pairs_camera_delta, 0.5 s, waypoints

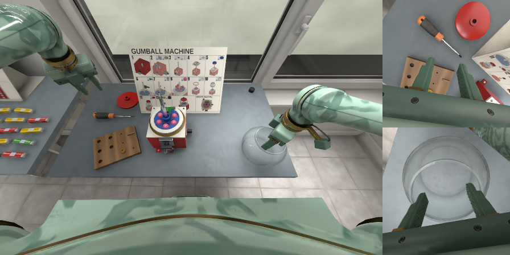R 298 48 482, 0 50 87, -70 62 -36, 66. L -369 -144 474, -11 35 93, 87 -42 26, 40. Base. Head 0 60. Camera 557, 0 -50 -86

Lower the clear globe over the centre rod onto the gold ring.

R: position x=+0 y=-9 z=-16 rotation rx=-0.1 ry=+0.0 rz=+0.0 grip=+22 | L: position x=+0 y=+0 z=+0 | base forward=+0 left=+0 turn_left=+0.0
